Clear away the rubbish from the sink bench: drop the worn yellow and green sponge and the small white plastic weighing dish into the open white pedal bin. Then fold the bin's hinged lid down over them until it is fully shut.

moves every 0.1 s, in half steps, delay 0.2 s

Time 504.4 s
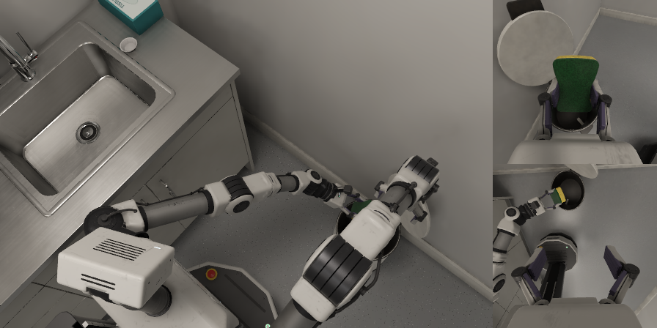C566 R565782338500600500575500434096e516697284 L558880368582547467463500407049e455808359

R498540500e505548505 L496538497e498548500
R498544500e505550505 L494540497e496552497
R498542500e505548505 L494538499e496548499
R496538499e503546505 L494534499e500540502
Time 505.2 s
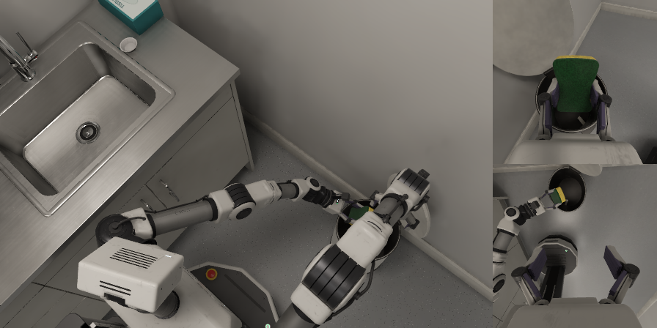C566 R565800338500600500575500434096e516715284 L558898367582547467463500407049e456826359

R498542500e505550505 L494540499e498548500
R498540500e503548505 L494538499e498546500
R496540499e503548505 L494538499e498546500
R496540499e503548505 L496536497e498544500
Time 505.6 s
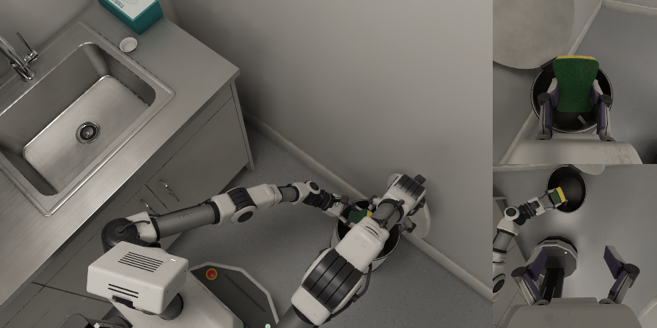C566 R565809338500600500575500434096e516724284 L558907368582547467463500407049e455835359

R498542500e503548505 L496538497e496550497
R498540500e505548505 L496538497e498548500
R498534500e504546503 L494534499e503532505
R498524500e500542502 L496524499e511512508
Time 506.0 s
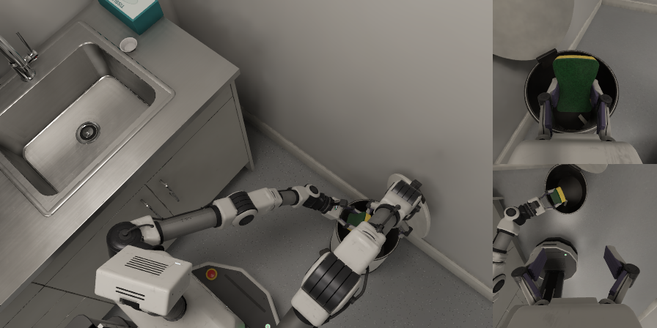C566 R565819338500600500575500434096e516733284 L558916367582547467463500407049e455844359

R496516499e502532502 L496514499e507510505
R496510499 L496508497e500512500
L494500497e496510499
Le496508499
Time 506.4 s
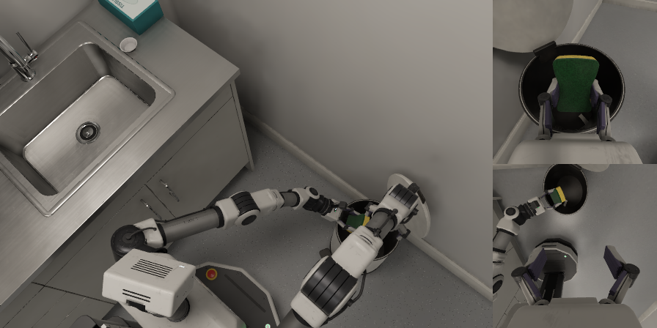C566 R565823338500600500575500434096e515739284 L559921368582547468463500407049e457846360

hold
hold
hold
R498498500 L496498499500500500540
L496498499500500500540
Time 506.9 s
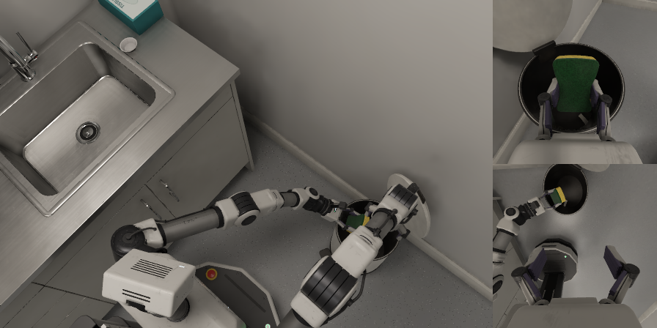C566 R565823338500600500575500434096e515739284 L558921367582547467463500407049e457846360

L496498499500500500539
L496496497
hold
hold
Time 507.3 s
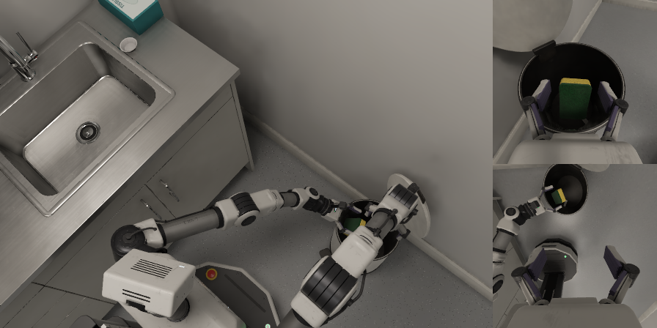C566 R565823338500600500575500434096e515739284 L558921368582547467463500407092e457847360

hold
hold
hold
L494496499
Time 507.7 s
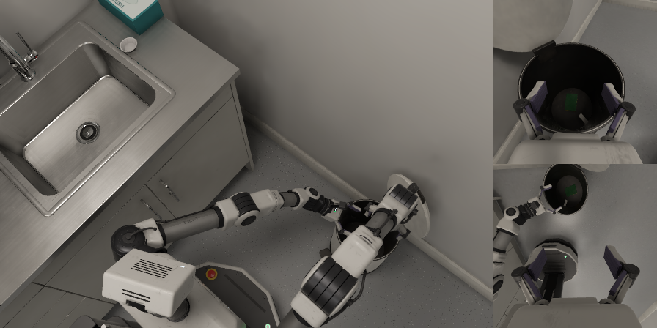C566 R565823338500600500575500434096e515739284 L559921367582547467463500407092e457847360

L492496501
L492496501
hold
hold
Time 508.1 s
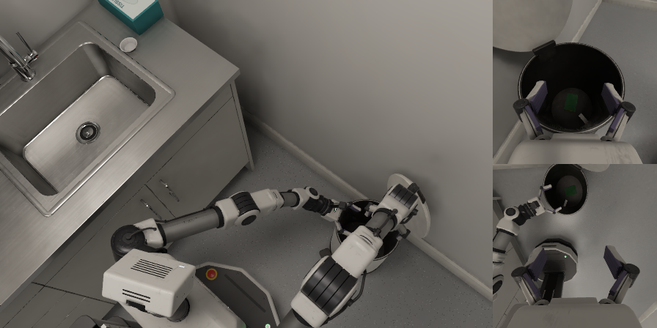C566 R565823338500600500575500434096e515739284 L558921368582547467463500407092e457845361

hold
R498494500 L496492499
R498484500e503492505 L496482499e500488500
R498472500e503478505 L496470497e498478500
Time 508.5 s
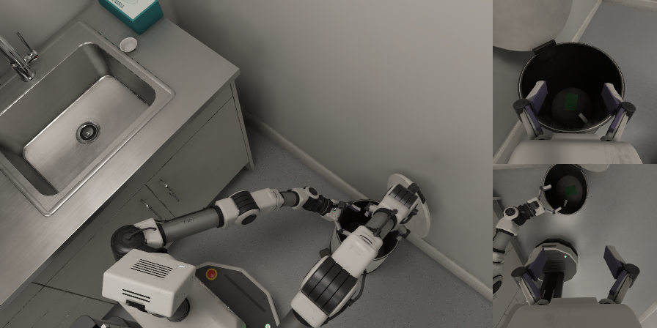C566 R565823338500600500575500434096e515739284 L558921368582547467463500407092e457844361

R496460499e503468505 L494458497e498464500
R496450499e503462505 L494448497e504448503
R498446500e504462503 L496444497e504446503
R498452500e503464505 L496450499e500456500
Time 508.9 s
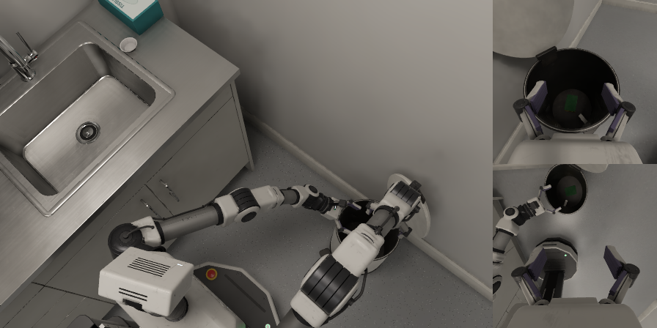C566 R565815338500600500575500434096e515732284 L558913368582547467463500407092e458835361

R498458500e505466505 L496456499e498466500
R498458500e505464505 L496456499e498466500
R498458500e505464505 L496456497e498464500
R496460499e505466507 L496458497e496470499
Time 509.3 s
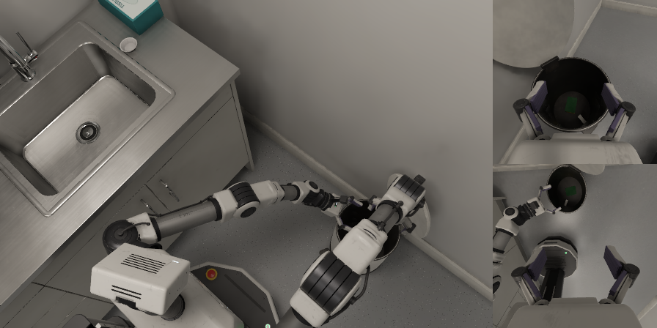C566 R565805338500600500575500434096e515723284 L558903368582547467463500407092e458825362

R496460499e505466507 L496460499e496470499
R498460500e505466505 L496458499e496468499
R498458500e505464505 L496456499e498464500
R496458499e505466505 L494456497e498466500
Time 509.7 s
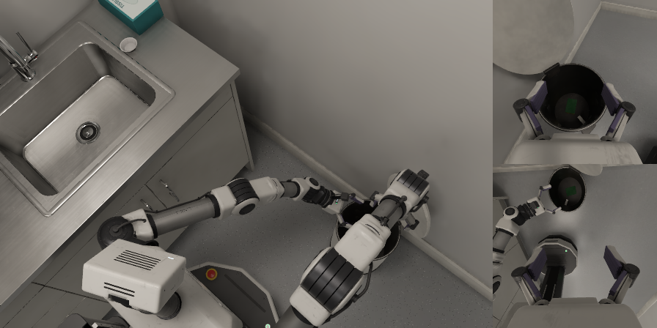C566 R565797338500600500575500434096e515714284 L558894368582547467463500407092e458817362

R496458499e505466507 L494458497e496468499
R498458500e505464507 L496458499e496470499
R498466500e507468507 L496464499e492480497
R498478500e507476507 L496474499e491494494
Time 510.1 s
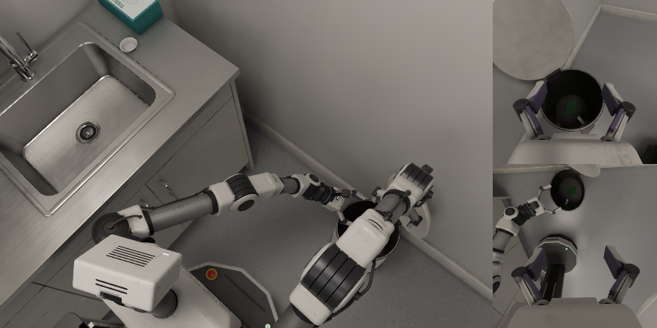C566 R565788338500600500575500434096e515705284 L558886368582547467463500407092e458808362

Le492504497
hold
R496496499
hold
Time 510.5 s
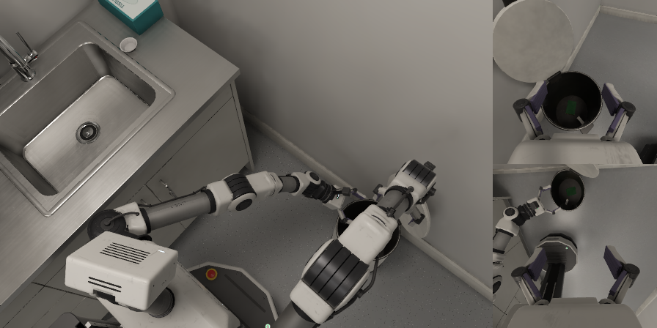C566 R565786338500600500575500434096e515701284 L558883368582547467463500407092e457807361

hold
L488480512497502504490
L479464529496504509500
L468446545494504513500
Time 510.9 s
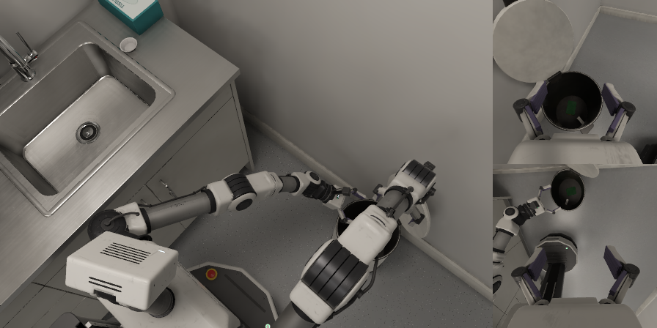C566 R565785338500600500575500434096e515701284 L557882369581548467462499407092e458805362

L460434552493504515500
L455422559493504519500
L451418560495504519500
R498498500 L446416562495504519500
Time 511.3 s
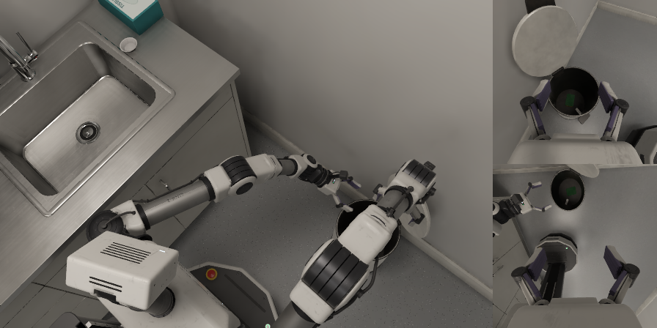C566 R565785338500600500575500434096e515701284 L550870380575554463461491408082e458787370

L444416561495502517500
L445418559495500517500
L443418557497500518500
L441416557497500518500
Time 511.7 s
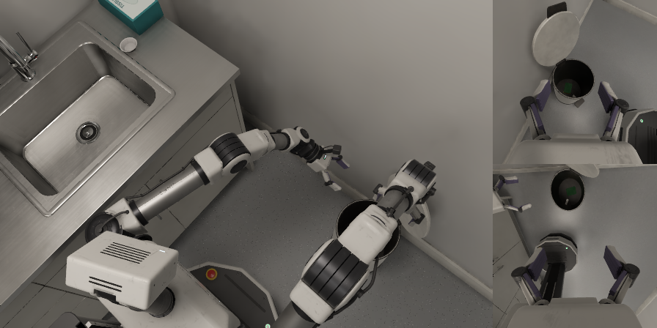C566 R565785338500600500575500434096e515701284 L539852393567562460462483409082e455767378

L441416557497498516500
L440418554497496516500
L438418554499496516500
L436418554500496514500
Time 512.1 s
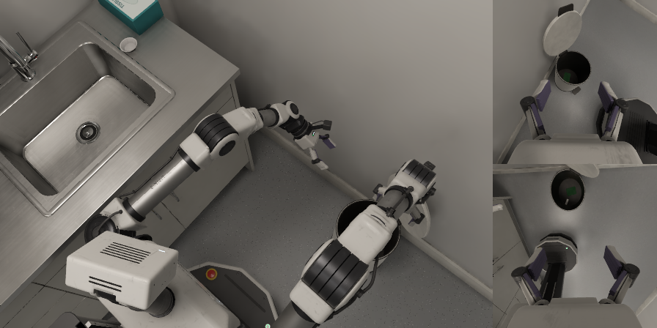C566 R565785338500600500575500434096e515701284 L527835405561568460466477409082e448750383

L436420554500496514500
L434420551500496514500
L432420551501494514500
L430422551501494514500
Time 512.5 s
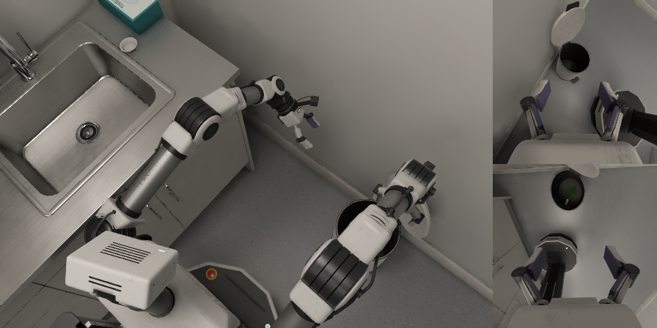C566 R565785339500600500575500434096e515701284 L514818417555574462472473408082e438737387

L430422549501492514500
L428422550501492514500
L426426548502492513500
L425428548504492513500
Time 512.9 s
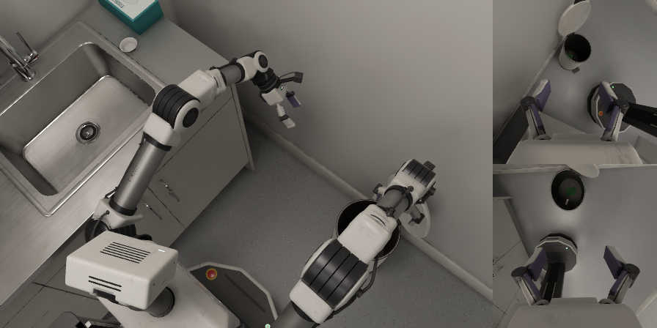C566 R565785339500600500575500434096e515701284 L499802427550579466480472406082e427726389

L421428547504490513500
L418430548504488513500
L416434548504488513500
L414438548504488513500
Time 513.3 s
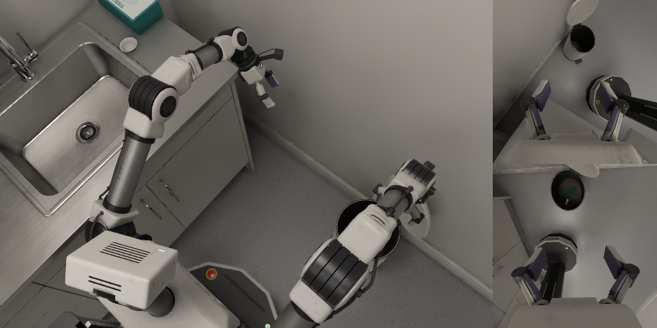C566 R565785339500600500575500434096e515701284 L483787438546584471490473404082e414718391

L415442546504488513500
L410446547504488513500
L406452546504486513500
L402458548504484513500
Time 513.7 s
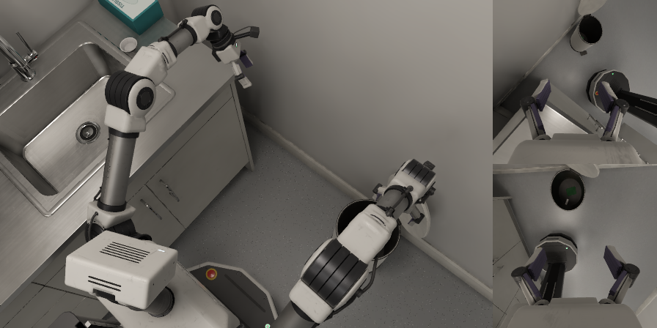C566 R565785339500600500575500434096e515701284 L465775448541588477500474403082e402714393

L400464547504484513500
L398470547504484513500
L396476547504482513500
L395482544504482513500
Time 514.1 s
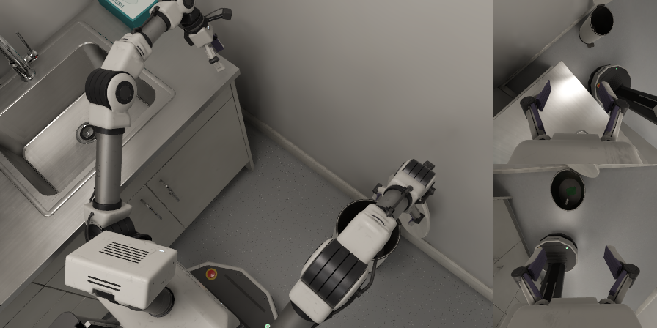C566 R565785339500600500575500434096e515701284 L444768458536592483514477404082e390714395

L393484544504482513500
L393488542504480511500
L393492540506480511500
L391494540506480511500
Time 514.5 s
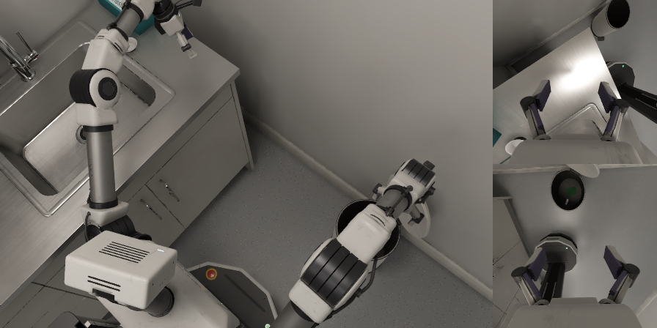C566 R565785339500600500575500434096e515701284 L421765468531594490528480406082e379716398

L392496538506480511500
L390498537506480513500
L390500535508480514500
L390502533508480512500
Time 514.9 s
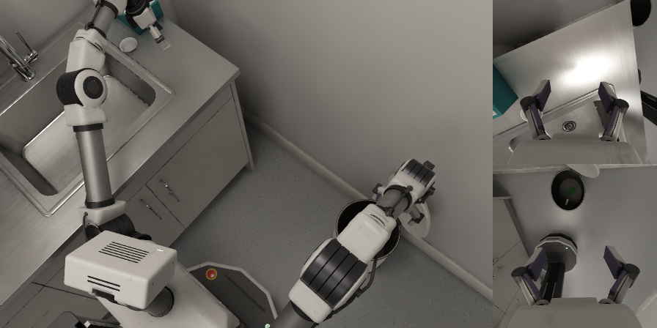C566 R565785339500600500575500434096e515701284 L398764476525597497543486411082e370721401

L391502531508478512500
L400504527508480510500
L413504523510482510500
L434502517509486508500
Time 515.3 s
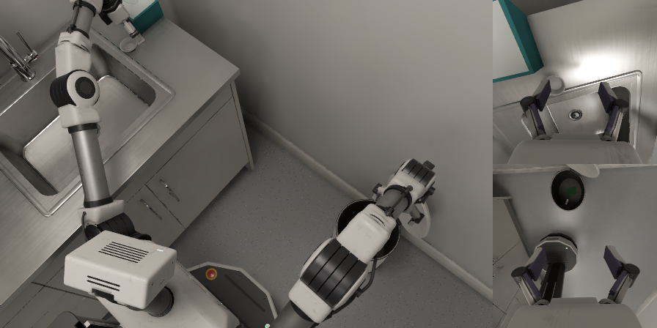C566 R565785339500600500575500434096e515702284 L376765484519598505556494417082e363726403

L455498510505490507500
L475498504503496505500
hold
hold
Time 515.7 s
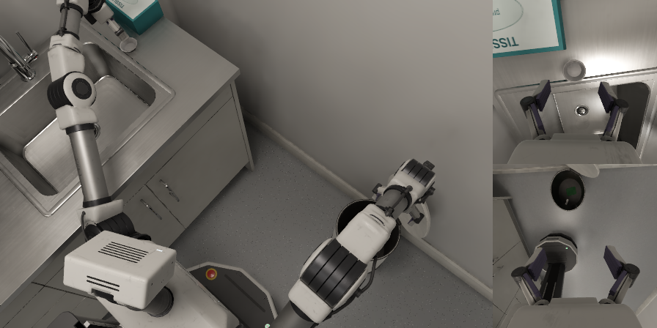C566 R565785339500600500575500434096e516702284 L366766487514598510562499422082e360729404

hold
hold
hold
L503500492
L505500493
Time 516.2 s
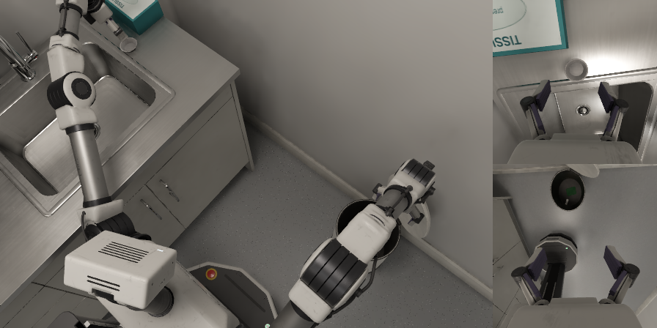C566 R565785339500600500575500434096e516702284 L366766487514598511562500421082e360729404

L503498492
hold
hold
hold
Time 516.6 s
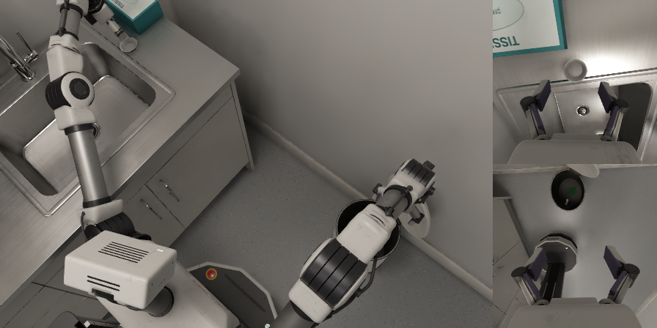C566 R565785339500600500575500434096e516702284 L366766487514598511562500421082e359728403

L501514496
L503532496
L505548495
L507554495
L507554497
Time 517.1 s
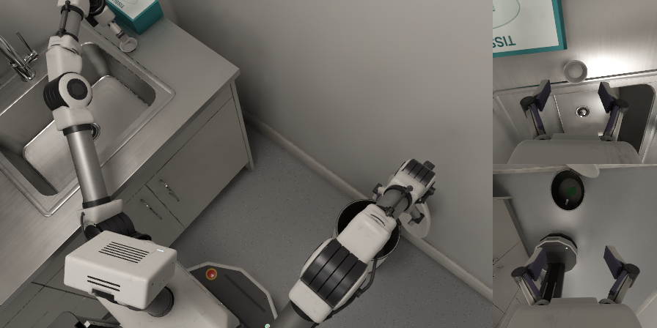C566 R565785339500600500575500434096e516702284 L367771487514598511562500421082e356728402

L505548497
L505536497
L503522496
L501510494
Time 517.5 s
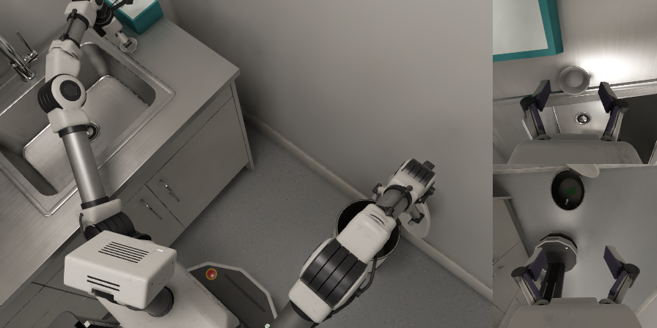C566 R565785339500600500575500434096e516702284 L368782487514599510562500421082e353729402

hold
hold
L500498498500500500474
L500498498
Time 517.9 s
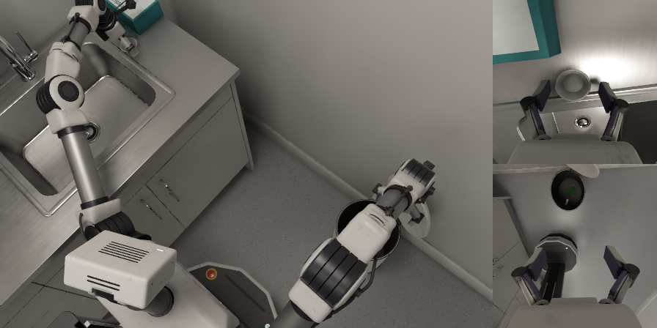C566 R565785339500600500575500434096e516702284 L368785487514598511562500421082e352729402

hold
hold
L499494494
L499484494
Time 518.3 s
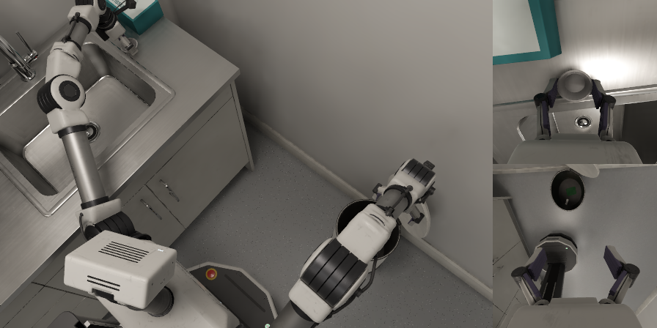C566 R565785339500600500575500434096e516702284 L368785487514598510562500421058e353730402

L499474494
L501458492
L502448488
L509442483
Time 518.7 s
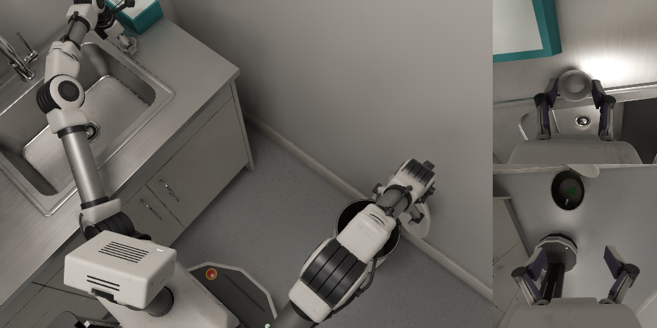C566 R565785339500600500575500434096e516702284 L368781486514598511562500421058e353728401

L516446478
L518456479
L516468480
L510482488
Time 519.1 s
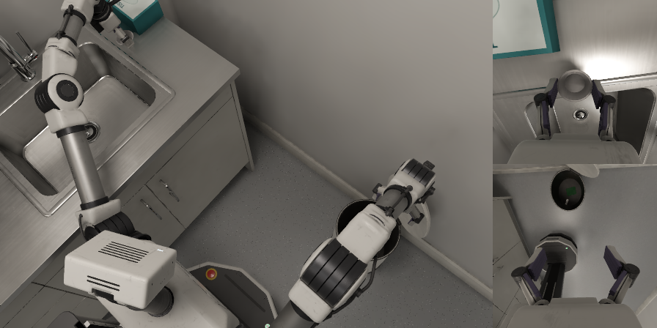C566 R565785339500600500575500434096e516702284 L370770484514598511562500421058e354723399

L503492492
hold
hold
L522498492498502498500
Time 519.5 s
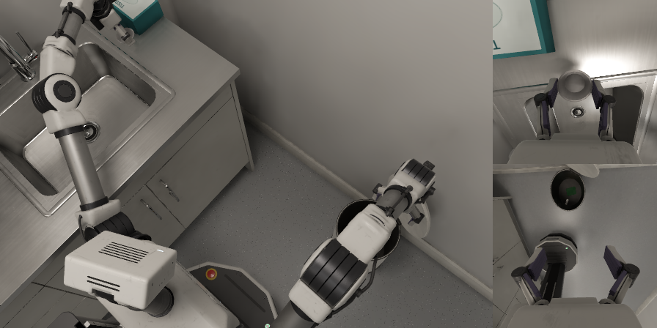C566 R565785339500600500575500434096e515702284 L372767482514598511562500421058e354722398

L547496488497506495500
L574492483495512491500
L591492480494514489500
L602492475494516489500
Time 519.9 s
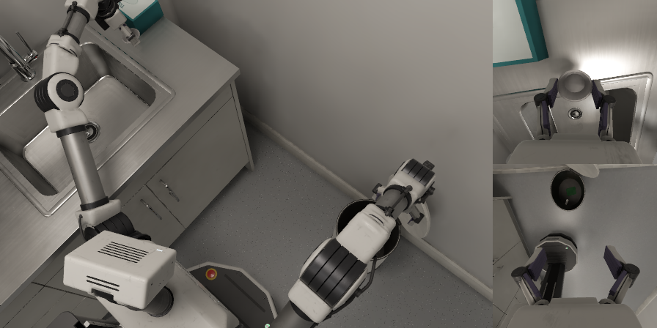C566 R565785339500600500575500434096e516702284 L381767480518598508558496419058e359720398

L608492473494518487500
L613492471495518485500
L613494471495516485500
L613496471495516485500
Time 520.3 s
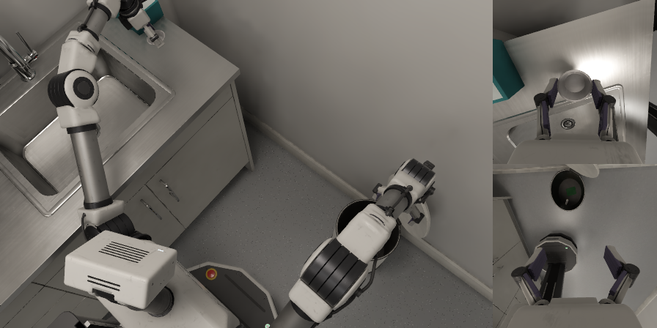C566 R565785339500600500575500434096e515702284 L404766476526597501547488413058e370718399

L611496471495518485500
L611500469495518485500
L611502467495518485500
L612506465495518485500
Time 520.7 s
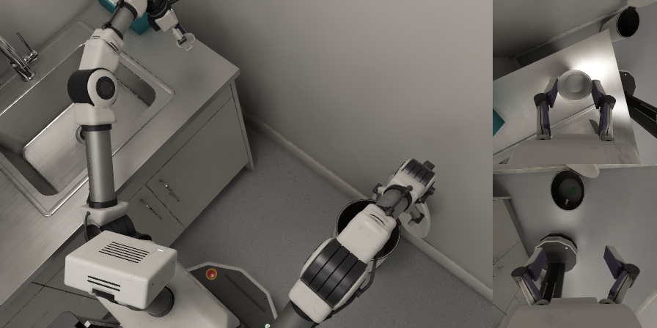C566 R565785339500600500575500434096e515701284 L428766470535594493534480408058e383718399

L608508464495516485500
L606514464495516485500
L606518464495516485500
L604524462497516485500
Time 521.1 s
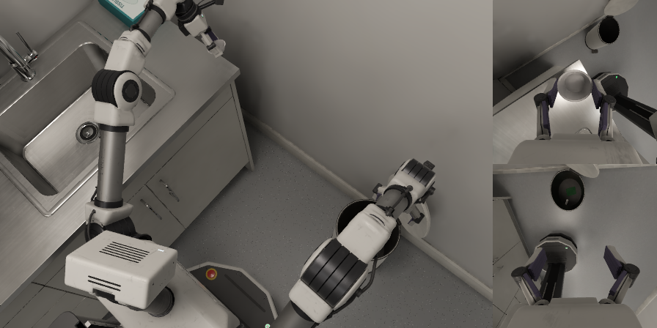C566 R565785339500600500575500434096e515701284 L451768464542589484520474406058e397721399

L602532461497516485500
L598538461497516483500
L597544458495516483500
L593550458497514485500
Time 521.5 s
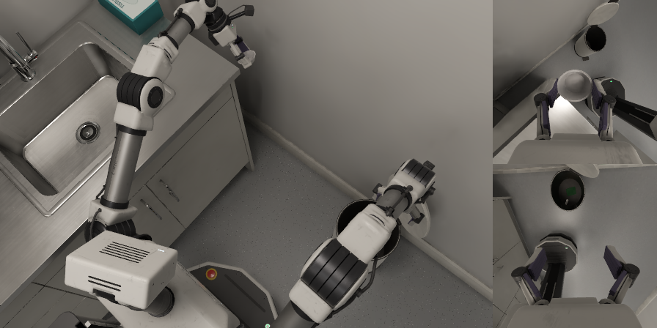C566 R565785339500600500575500434096e515701284 L473775456548584476506470405058e410727399

L591556457497514485500
L585558456497512485500
L581564455497512485500
L577566453499512484500
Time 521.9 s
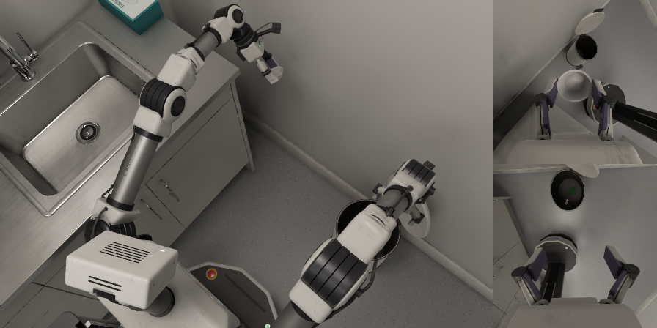C566 R565785339500600500575500434096e515701284 L493787448553579468493467406058e422736398

L576568451499512484500
L574570450499510484500
L568572449500508486500
L566574447501508484500
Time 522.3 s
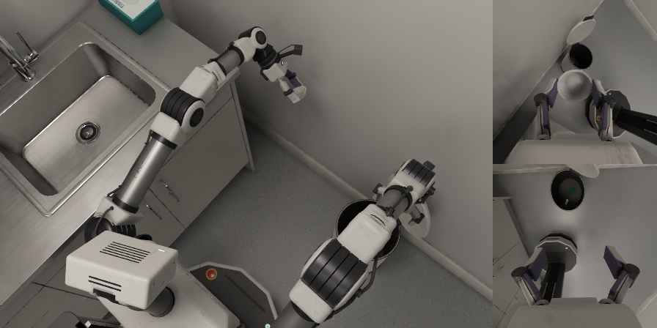C566 R565785339500600500575500434096e515701284 L509802438558572462481467408058e431747396

L563572444501508484500
L561576442501508484500
L557576441503506484500
L554576438503504484500
